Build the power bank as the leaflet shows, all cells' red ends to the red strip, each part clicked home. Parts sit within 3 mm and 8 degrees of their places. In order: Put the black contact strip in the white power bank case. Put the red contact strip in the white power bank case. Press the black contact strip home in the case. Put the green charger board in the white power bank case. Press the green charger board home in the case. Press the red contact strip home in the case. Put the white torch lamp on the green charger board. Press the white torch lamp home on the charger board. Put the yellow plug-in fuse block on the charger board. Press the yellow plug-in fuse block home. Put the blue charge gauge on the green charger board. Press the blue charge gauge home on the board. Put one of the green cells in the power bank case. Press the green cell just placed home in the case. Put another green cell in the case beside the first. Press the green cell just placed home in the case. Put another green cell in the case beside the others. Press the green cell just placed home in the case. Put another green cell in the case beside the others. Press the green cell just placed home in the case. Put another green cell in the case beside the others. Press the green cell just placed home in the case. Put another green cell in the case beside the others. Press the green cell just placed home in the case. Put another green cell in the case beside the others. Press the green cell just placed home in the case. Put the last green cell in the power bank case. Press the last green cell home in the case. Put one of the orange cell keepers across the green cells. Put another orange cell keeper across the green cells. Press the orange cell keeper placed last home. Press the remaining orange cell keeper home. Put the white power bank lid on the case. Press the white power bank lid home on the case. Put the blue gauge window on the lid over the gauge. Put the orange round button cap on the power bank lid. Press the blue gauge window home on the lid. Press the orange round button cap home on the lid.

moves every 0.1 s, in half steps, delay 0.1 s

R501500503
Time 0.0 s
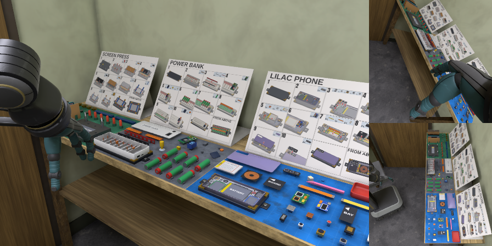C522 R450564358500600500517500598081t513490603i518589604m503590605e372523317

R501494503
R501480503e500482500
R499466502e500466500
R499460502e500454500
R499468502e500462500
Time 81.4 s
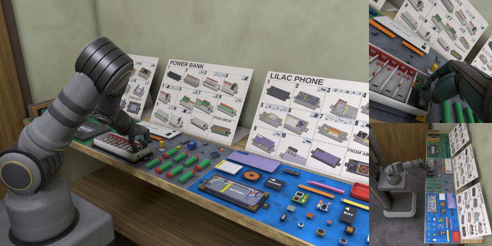C522 R459614477497598518578491562010t512523605i513555605m505537562e461526388

R499468497i499500500
R499474497i500499500
hold
hold
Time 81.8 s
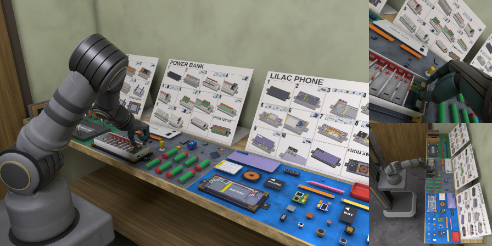C522 R459609477497598518578491562011t512523605i512556606m505537562e459524386

R502498501
hold
hold
R500510500
R500522500
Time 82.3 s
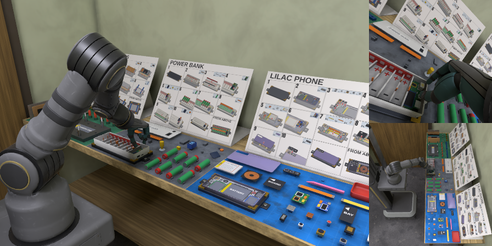C522 R459609477497598518578491562011t512523605i512556606m505537562e459524386

R499528502
R499528502
R500524500
R501522498
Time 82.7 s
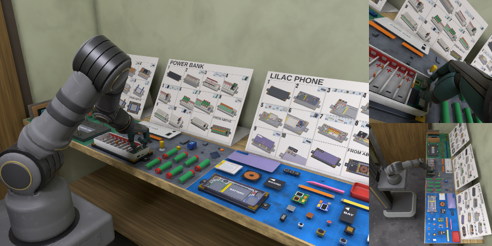C522 R459613477497598517578491562011t512523605i512556606m505537562e460525388

R501520498
R500526500
R502526501
R504528502i500501500
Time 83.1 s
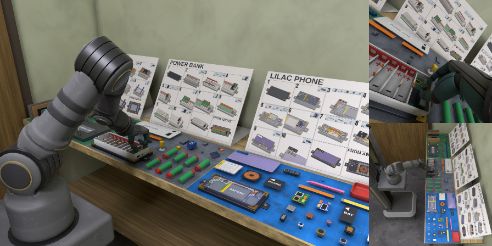C522 R459614477499598519578489562010t512523605i513555605m505537562e461526389

hold
R500524500
R498508499
R496490498i499504502
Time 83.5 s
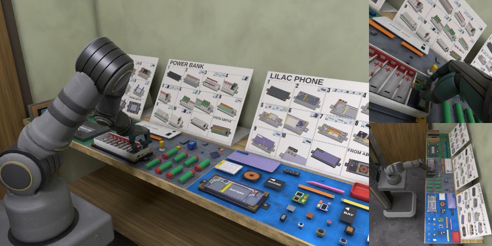C522 R460614477499598519578489562010t512523605i513553604m505537562e461527390

R497474497
R499462497i500504502
R501466498i500501500
Ri500499500
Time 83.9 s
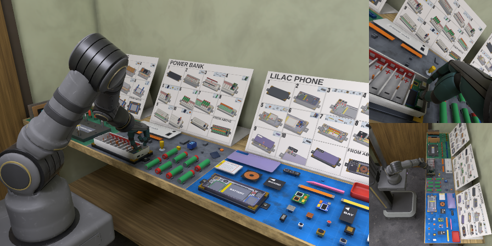C522 R459610477497598518578491562012t512523605i513558606m505537562e459524387

hold
hold
hold
R502510501
R504520502
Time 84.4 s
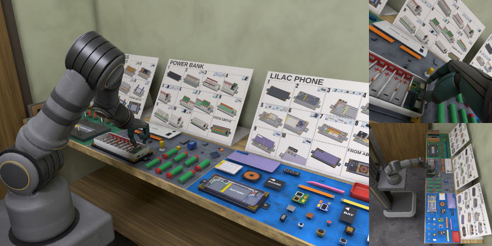C522 R459609477497598518578491562011t512523605i513556606m505537562e458523386

R504526502
R504524502
R502518501
R502514501
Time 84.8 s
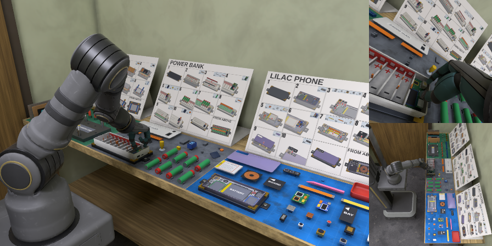C522 R459613477497598517578491562011t512523605i513556606m505537562e460525388

R498508499
R495504496
R492504494
R492502494i500498499
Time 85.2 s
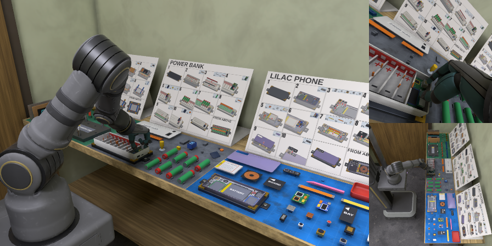C522 R459614477497598518578491562012t512523605i512558606m505537562e460525389

R493496495499500502500
R497490497i500495499
R504478502i500497499e497496486
R508470506i500499500
